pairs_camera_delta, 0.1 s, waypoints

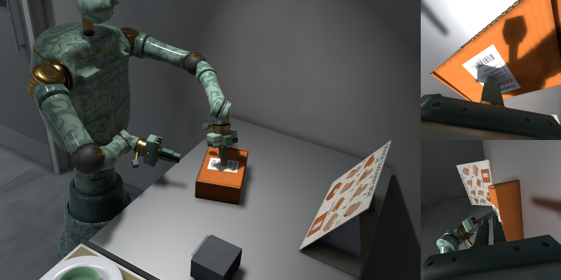R -125 68 1478, 96 29 -4, -22 81 54, 10. L 52 86 1515, 7 96 28, 84 -21 50, 0. Base. Camera 980, 6 -84 -54

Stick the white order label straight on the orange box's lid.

R: position x=+0 y=+0 z=-1 rotation rx=-0.1 ry=+0.1 rz=+0.0 | L: position x=-25 y=-8 z=+1 rotation rx=+0.0 ry=+0.0 rz=+0.1 grip=+1 | base forward=+0 left=+0 turn_left=+0.0
